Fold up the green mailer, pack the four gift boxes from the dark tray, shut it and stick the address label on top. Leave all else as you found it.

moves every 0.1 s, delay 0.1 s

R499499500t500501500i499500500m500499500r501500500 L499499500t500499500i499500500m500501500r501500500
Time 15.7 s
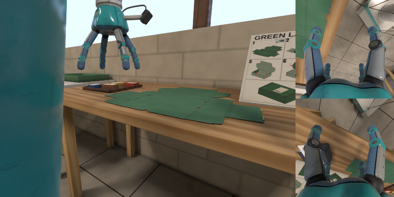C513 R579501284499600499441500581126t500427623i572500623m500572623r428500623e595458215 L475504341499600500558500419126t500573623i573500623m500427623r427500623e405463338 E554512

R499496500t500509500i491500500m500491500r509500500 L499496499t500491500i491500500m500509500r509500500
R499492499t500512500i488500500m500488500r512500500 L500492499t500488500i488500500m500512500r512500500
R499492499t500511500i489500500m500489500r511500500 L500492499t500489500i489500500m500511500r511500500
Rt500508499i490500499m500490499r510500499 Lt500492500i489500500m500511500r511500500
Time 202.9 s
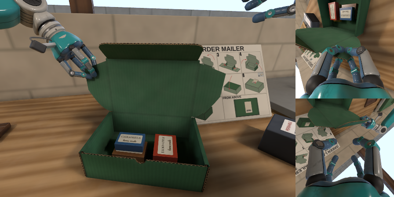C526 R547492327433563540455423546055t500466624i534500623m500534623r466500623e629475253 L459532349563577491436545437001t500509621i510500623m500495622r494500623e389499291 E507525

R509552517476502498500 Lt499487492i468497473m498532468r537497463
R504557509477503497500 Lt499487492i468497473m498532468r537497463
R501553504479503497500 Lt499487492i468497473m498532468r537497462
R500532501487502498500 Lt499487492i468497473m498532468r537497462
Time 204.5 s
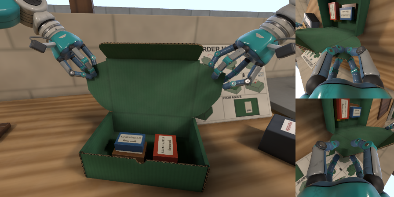C526 R544531336437576512456451575040t500474623i528500623m500528623r471500623e614490267 L459532349563577491436545437001t500509621i510500623m500495622r494500623e389499291 E507525

Rt500504500i495500500m500495500r504500500 Lt499488493i469496474m498532468r537497462
Rt500505500r504500500 Lt499488493i469496474m498532468r537497462
Rt500505500i495500500m500495500r504500500 Lt499488493i469496474m498532468r537497462
Rt500505500i495500500m500495500r504500500 Lt499488493i469496474m498532468r537497462
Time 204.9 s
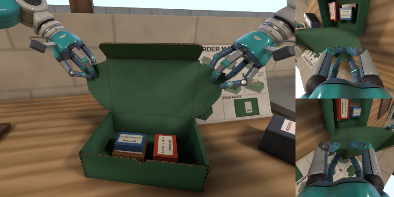C526 R544532336437576512456451575030t500480623i522500623m500523623r475500623e614490267 L459532349563577491436545437001t500509621i510500623m500495622r494500623e389499291 E507525

Rt500505500i495500500m500495500r504500500 Lt499488493i469496474m498532468r537497462
Rt500505500i495500500m500495500r504500500 Lt499488493i469496474m498532468r537497462
Rt500505500i495500500m500495500r504500500 Lt499488493i469496475m498532468r537497462
Rt500505500i495500500m500495500r504500500 Lt499488493i469496474m498532467r537497461
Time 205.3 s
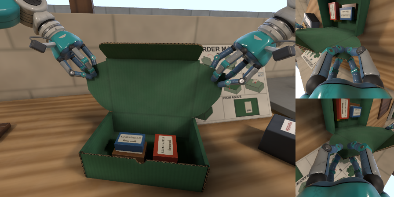C526 R544532336437576512456451575018t500486623i517500623m500517623r480500623e614490267 L459532349563577491436545437001t500509621i510500623m500495622r494500623e389499291 E507525

R500499499t500505500i495500500m500495500r504500500 Lt499488493i469496474m498532467r537497461
R500499496501506500500t500505500i495500500m500495500r504500500 L499499496501494500500t499488493i469496474m498533467r537497461
R498499491501517501500t500505500i495500500m500494500r505500500 L499499489503483499500t499488493i469496474m498533467r537497461
R496499486501525501500t500505500i494500500m500499500r505500500 L499499484505475499500t499487492i467496472m498535463r539497459
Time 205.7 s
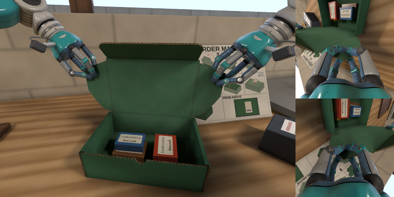C526 R544532336437576515459451577008t500492623i512500623m500513624r484500623e615490266 L459532348564577493439545435001t500509621i510500623m500495622r494500623e388499290 E507525

R494499484502527502500t500499500i494500500r505500500 L500500482505473498500t499487492i467496472m498535464r539497459
R493500484502527502500t500499499i493500499r500500499 L502500484504473498500t499484490i464497467m498536459r541498453
R491500484502527502500t500509495i489500493m500487494r511500494 L504501484503473498500t499481487i461497461m498538454r542498447
R489501485502526503500t500522486i472500477m500469479r529500480 L505501484503473497500t499480485i460497458m499539451r542498446
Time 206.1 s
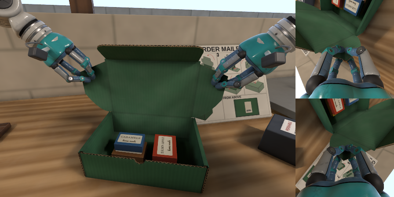C525 R542532331447575540492448585006t500492624i508500625m500512624r485500624e622486260 L459532342562575523468551420000t500508621i510500623m500495622r494500623e374500279 E507525

R488501486503526503500t500531474i462500458m500459460r541500462 L506502484502473496500t499480486i461497459m499539451r542498446
R487501488504527503500t500531471i459500453m500459455r542500458 L508502485502473496500t499480486i461497459m499539451r542498446
R487501490504528504500i460500453r539500460 L510503486503473497500t499481486i461497459m499539451r542498446
R487501491504528504500m500460456r538500461e475528514 L511504487503472496500t499481486i461497459m499539451r542498446
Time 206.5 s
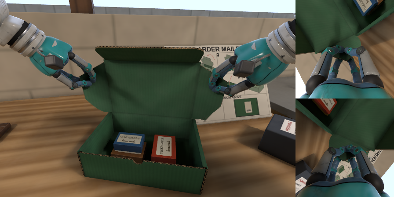C525 R538533325465571561526445579000t500496622i507500623m500508622r490500622e621492260 L461533336551571549504555417000t500508621i510500623m500495622r495500623e371503275 E507525

R486501493504528503500r538500462e469526518 L512504488503473496500t499481486i461497459m499539451r542498446
R486501494504528504500e463526519 L513504489502473496500t499481486i461497459m499539451r542498446
R485501495504528504500e459526518 L514505490502473495500t499481486i461497459m499539451r542498446
R485501496504527504500e456524516 L514505491503473495500t499481486i461497459m499539451r542498446
